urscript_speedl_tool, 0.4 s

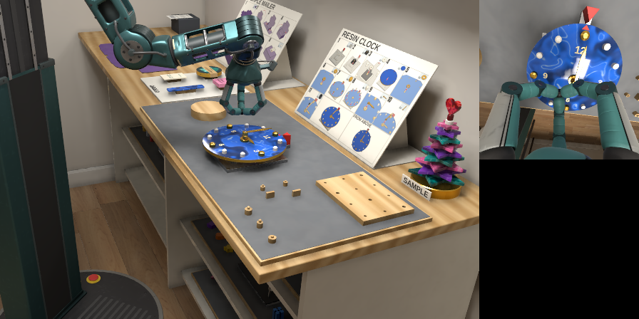R 24 516 1297, 0 100 1, 7 1 -100, 7, tips 0 -11 136, 10 6 135, -10 6 135. Base. Camera 1467, 2 45 89, 100 -4 0

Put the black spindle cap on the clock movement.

speedl(in_tool([0.017, 0.069, 0.043, 0.00, 0.01, 0.17]), a=5)
rq_move(255)
set_thumb([0.000, 0.000, 0.000])
set_index([0.000, 0.000, 0.000])
set_middle([0.000, 0.000, 0.000])
set_base([0.000, 0.000, 0.000])
